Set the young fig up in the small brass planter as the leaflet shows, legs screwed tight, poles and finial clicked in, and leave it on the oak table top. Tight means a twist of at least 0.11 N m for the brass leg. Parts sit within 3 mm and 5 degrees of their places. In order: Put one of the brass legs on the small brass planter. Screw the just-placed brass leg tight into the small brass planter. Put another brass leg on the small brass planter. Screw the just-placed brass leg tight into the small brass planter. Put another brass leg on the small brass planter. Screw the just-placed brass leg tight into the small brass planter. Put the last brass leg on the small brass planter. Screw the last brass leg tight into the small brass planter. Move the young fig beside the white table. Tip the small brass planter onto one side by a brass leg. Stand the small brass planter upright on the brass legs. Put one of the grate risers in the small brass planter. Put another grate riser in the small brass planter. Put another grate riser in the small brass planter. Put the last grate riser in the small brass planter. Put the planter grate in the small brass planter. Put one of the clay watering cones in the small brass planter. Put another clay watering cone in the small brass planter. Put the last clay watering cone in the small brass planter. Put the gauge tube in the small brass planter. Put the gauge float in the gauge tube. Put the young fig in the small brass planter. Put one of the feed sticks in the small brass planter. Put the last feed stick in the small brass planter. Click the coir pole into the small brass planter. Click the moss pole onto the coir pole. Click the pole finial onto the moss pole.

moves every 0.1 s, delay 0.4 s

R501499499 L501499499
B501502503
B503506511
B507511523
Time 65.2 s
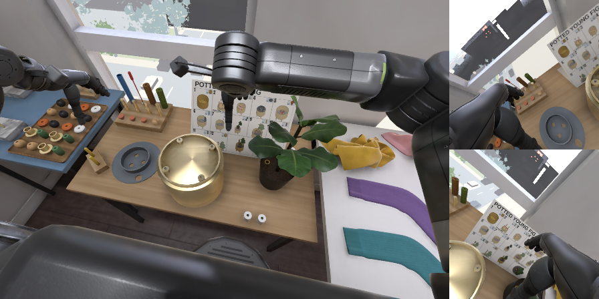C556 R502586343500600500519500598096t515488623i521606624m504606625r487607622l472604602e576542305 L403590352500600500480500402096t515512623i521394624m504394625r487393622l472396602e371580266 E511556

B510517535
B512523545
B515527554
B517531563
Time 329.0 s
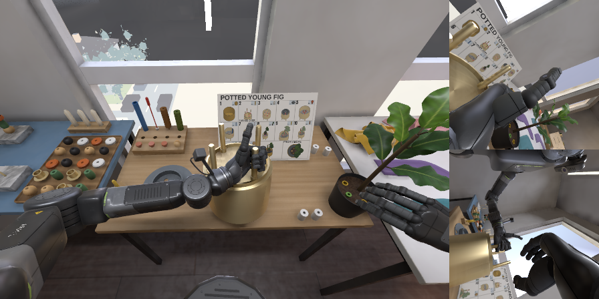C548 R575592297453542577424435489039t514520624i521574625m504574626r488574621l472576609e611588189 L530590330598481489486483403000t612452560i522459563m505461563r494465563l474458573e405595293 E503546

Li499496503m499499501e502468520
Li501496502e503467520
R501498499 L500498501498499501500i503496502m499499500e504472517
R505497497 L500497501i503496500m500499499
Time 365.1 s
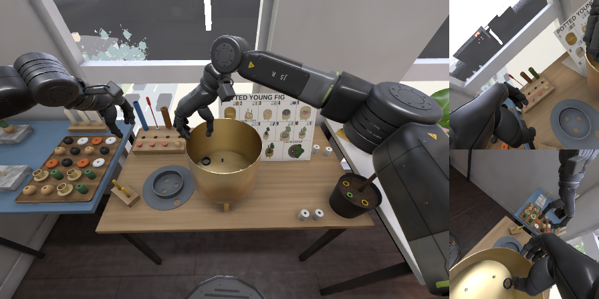C548 R482584345503600500400503494044t515518625i521576625m504576625r487577621l473579609e570546310 L423586355500600499493499400046t515483624i524423626m507423626r490460566l478461559e369534271 E503546

hold
hold
hold
hold
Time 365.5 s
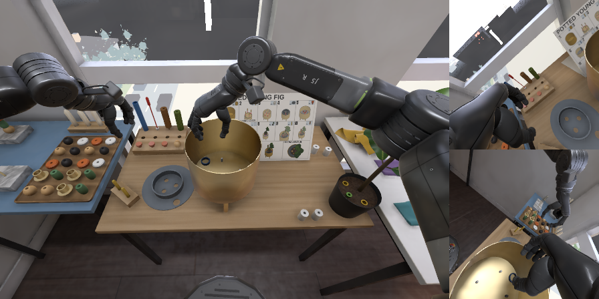C548 R488583343500600500400500495044t515517625i521576625m504576625r487577621l473579609e577547308 L423586355500600499493499400046t515483624i524423626m507423626r490460566l478461559e369534271 E503546

hold
R502499499
hold
hold
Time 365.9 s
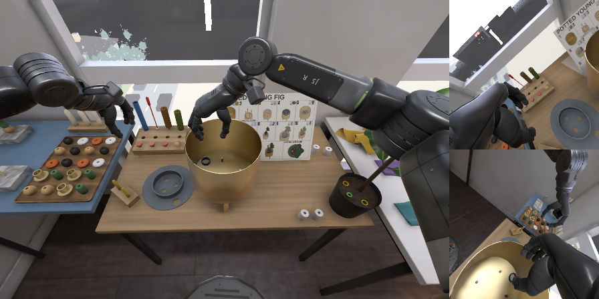C548 R488583343500600499400500495044t515517625i521576625m504576625r487577621l473579609e577547308 L423586355500600499493499400046t515483624i524423626m507423626r490460566l478461559e369534271 E503546

hold
Rt500499500i500502500
Rt500493501i501509502m500505501r500494498l500499500
Rt500482501i502519502m501514502r501478488l502484497
Rt500476499i502521500m502523501r502467468l505468484
Rt500479497i502517497m502523499r502473455l505464463
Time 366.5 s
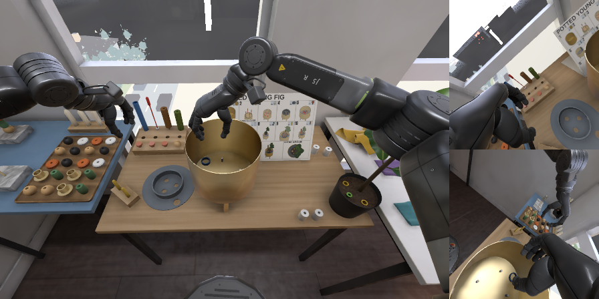C548 R488583343500600499400500495044t515517625i521577625m504576625r487577621l473579609e577547308 L423586355500600499493499400046t515483624i524423626m507423626r490460566l478461559e369534271 E503546

Ri501510497m501515498r501487464l503480459
Rr501497482l501494472
Rr500500495l501500488
Rt500499500r500500498
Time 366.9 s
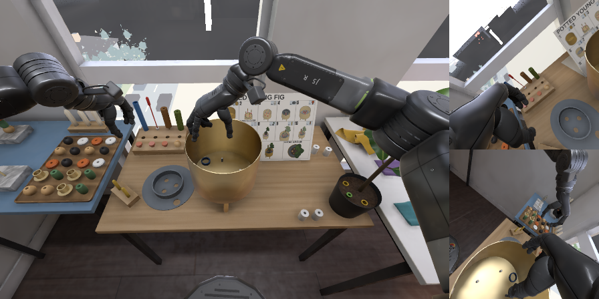C548 R488583343500600499400500495091t515494624i523600626m506600627r489542587l478545590e577547308 L423586355500600499493499400046t515483624i524423626m507423626r490460566l478461559e369534271 E503546

Rr500500498
Rr500500498l500500499
Rr500500498
hold
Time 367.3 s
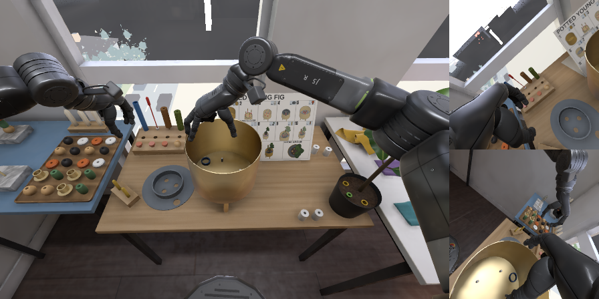C548 R488583343500600499400500495096t515488623i524605625m506606625r490540569l479539561e577547308 L423586355500600499493499400046t515483624i524423626m507423626r490460566l478461559e369534271 E503546

hold
R501498498r500501499
R500498497500498502500
R499497496500497503500e502499499
R497496495500496505500e501497500
R496494494501494506500e503496499
R495494493501493508500e503497499
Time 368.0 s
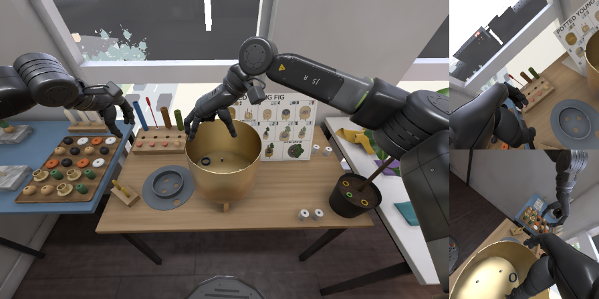C548 R488583343499600499400499494096t515488623i524605625m506606625r490540566l479539560e578547308 L423586355500600499493499400046t515483624i524423626m507423626r490460566l478461559e369534271 E503546

R495492493501493509500e505497498
R494490493501493511500e505496498
R494489492502493513500e508497497
R493486493503493515500e506495498
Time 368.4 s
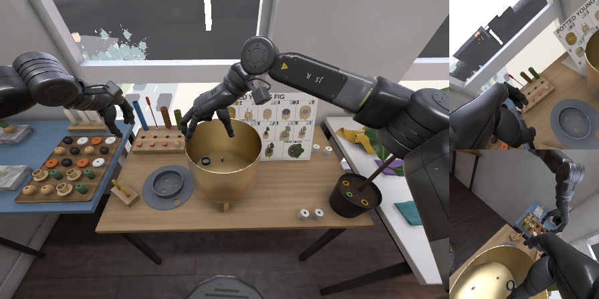C548 R486581341493600500401493487096t515488623i524605625m506606625r490540566l479539560e578546308 L423586355500600499493499400046t515483624i524423626m507423626r490460566l478461559e369534271 E503546

R493485494503493516500e507495497
R493483496504494517500e507495497
R493481499505497518500e509494496
R495480502506499518500e509494496
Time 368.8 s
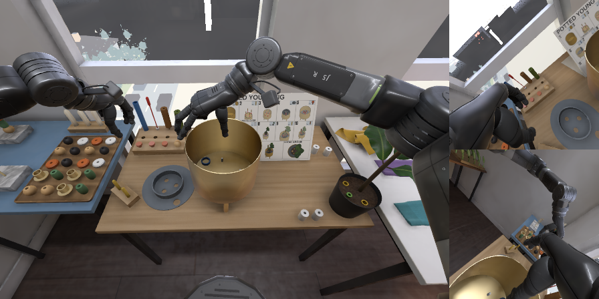C548 R482577338473596501407474475096t515488623i524605625m506606625r490540566l479539560e582544306 L423586355500600499493499400046t515483624i524423626m507423626r490460566l478461559e369534271 E503546

R496478506506501518500e510495495
R498478510507504519500e510495495
R501479515508507518500e513495493
R505481519508511516500e513495493
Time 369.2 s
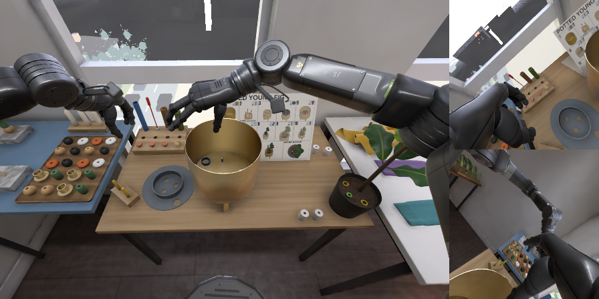C548 R478569338450587505417454468096t515488623i524605625m506606625r490540566l479539560e586542305 L423586355500600499493499400046t515483624i524423626m507423626r490460566l478461559e369534271 E503546

R509484524508514514500e511495494
R514485528509516511500e513492492
R519491532508519508500e513493492
R525498534507521505500e513495491 Le500500500
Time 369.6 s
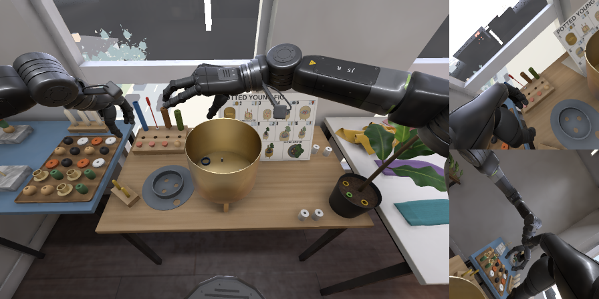C548 R477560345432570520427438470096t515488623i524605625m506606625r490540566l479539560e590539302 L423586355500600499493499400046t515483624i524423626m507423626r490460566l478461559e369534271 E503546

R530504535506522501500e513494491 Le500501500
R536511534505522496500e513495490
R540516530503522492500e512493490
R545524526500522488500e513493489
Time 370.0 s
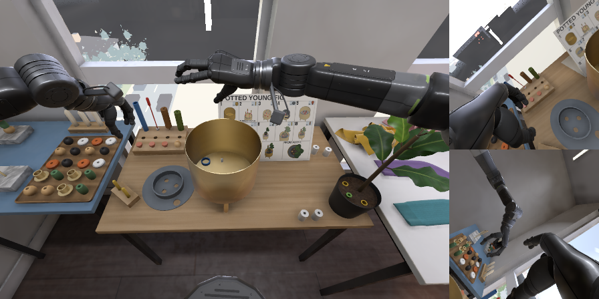C548 R484557360432558545429432481096t515488623i524605625m506606625r490540566l479539560e596537299 L423587355500600499493499400046t515483624i524423626m507423626r490460566l478461559e369534271 E503546

R548530519497520485500
R549535511495517483500e514496488
R550539504492514481500e511496490
R551541496489511478500e511494489
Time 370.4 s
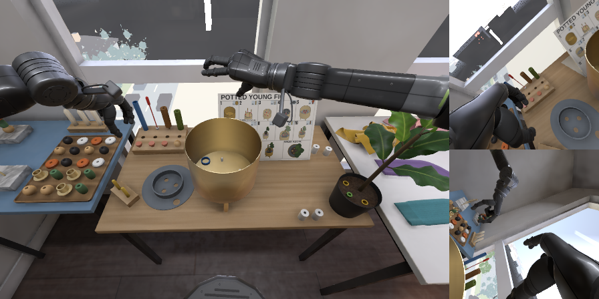C548 R501563374457562566420441503096t515488623i524605625m506606625r490540566l479539560e601533294 L423586355500600499493499400046t515483624i524423626m507423626r490460566l478461559e369534271 E503546

R553538491487508474500e509493490
R553531487486504472500e507494492
R549525481484500472500e504493494
R544519475483496474500
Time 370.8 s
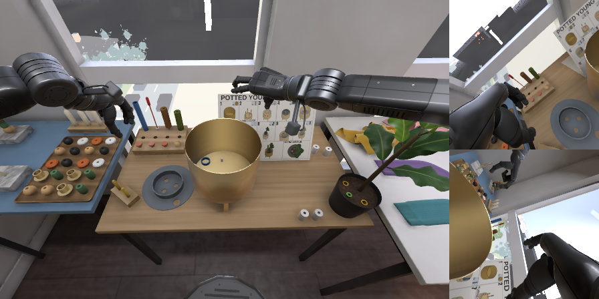C548 R520578377485574565411461524096t515488623i524605625m506606625r490540566l479539560e605532291 L423586355500600499493499400046t515483624i524423626m507423626r490460566l478461559e368534271 E503546

R538514469481493477500
R533508465480489480500
R529504461479486484500
R525500460479484487500e502495496
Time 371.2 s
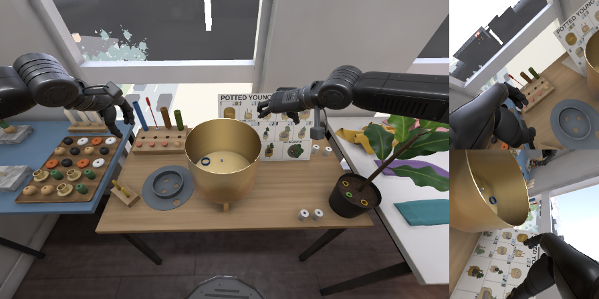C548 R545593369523586546405509530096t515488623i524605625m506606625r490540566l479539560e609529286 L423586355500600499493499400046t515483624i524423626m507423626r490460566l478461559e368534271 E503546

R520496461479483491500e500492497
R516493462480482494500e501493496
R513490463481482497500e501495497
R511489465482483499500e501498498
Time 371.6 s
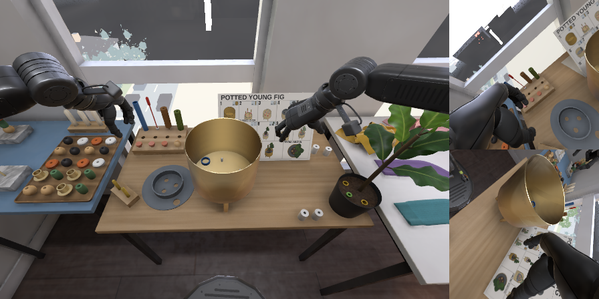C548 R556596354536589528407535509096t515488623i524605625m506606625r490540566l479539560e610528284 L423586355500600499493499400046t515483624i524423626m507423626r490460566l478461559e368534271 E503546

R509486469483484501500e501498498
R508486473485484502500e500496498
R507486476487486503500e500496498
R505488479489487503500e501498498
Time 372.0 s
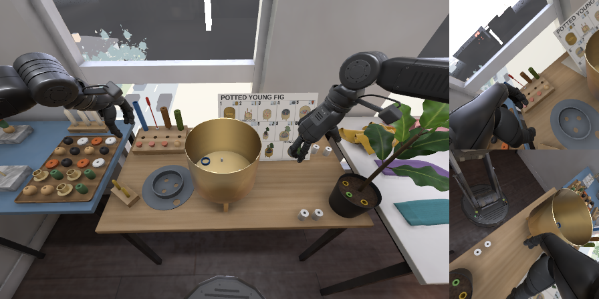C548 R563593336537592511413539470096t515488623i524605625m506606625r490540566l479539560e611525282 L423586355500600499493499400046t515483624i524423626m507423626r490460566l478461559e368534271 E503546

R504489483491489503500e500498499
R504490486492491503500e500498499
R503492489494493503500e500498499
R502493491496495502500
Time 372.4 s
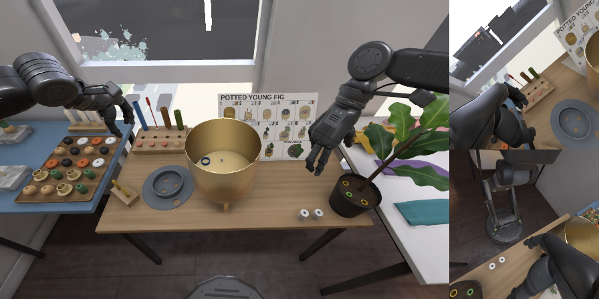C548 R566587326532595501421527446096t515488623i524605625m506606625r490540566l479539560e612524281 L423586355500600499493499400046t515483624i524423626m507423626r490460566l478461559e368534271 E503546

R501496494497498501500
hold
hold
hold
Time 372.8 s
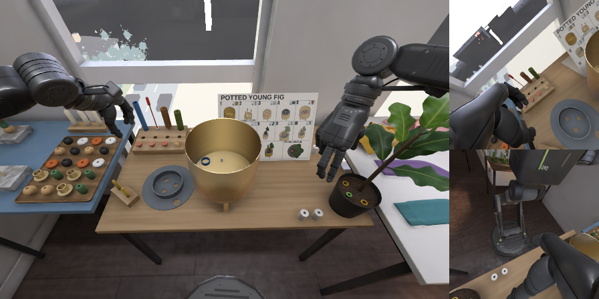C548 R567584321528596495426518435096t515488623i524605625m506606625r490540566l479539560e612523280 L423586355500600499493499400046t515483624i524423626m507423626r490460566l478461559e368534271 E503546

hold
hold
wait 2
R500502500t500505501i500495501m500495500
R500506500t500510501i500489501m500489500
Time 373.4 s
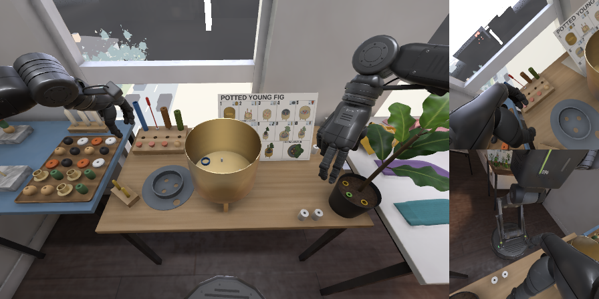C548 R567584320528596494426517435096t515488623i524605625m506606625r490540566l479539560e612523280 L423586355500600499493499400046t515483624i524423626m507423626r490460566l478461559e368534271 E503546

R500518501t500512501i500489500m500488500
R500531501t500513500i500493499m500488500
R500543500500499500500t500512500i500492499m500488500e499517508
R501549500t500512500i500489500m500488500e498516508
R501552499t500506500i500489500m500489500
R501553498t500504500i500495500m500495500
